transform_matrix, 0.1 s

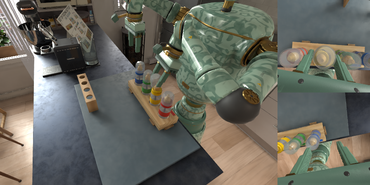R 405 -166 253, 0 0 -100, 0 -100 0, 62. L 400 44 195, 38 -5 -92, -14 -99 0, 49. Base. Camera 693 426 572, -35 -63 -69, -89 45 3
right matrix: 1.000 0.004 0.000 0.405 0.004 -1.000 0.005 -0.166 0.000 -0.005 -1.000 0.253; gripper: 0.062
left matrix: 0.913 -0.145 0.382 0.400 -0.135 -0.989 -0.052 0.044 0.385 -0.004 -0.923 0.195; gripper: 0.049
base: 0.000 0.000 0.000

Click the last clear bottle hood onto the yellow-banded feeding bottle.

right matrix: 1.000 0.003 0.000 0.405 0.003 -1.000 0.005 -0.166 0.000 -0.005 -1.000 0.252
left matrix: 0.916 -0.145 0.373 0.398 -0.135 -0.989 -0.052 0.044 0.377 -0.003 -0.926 0.180; gripper: 0.047
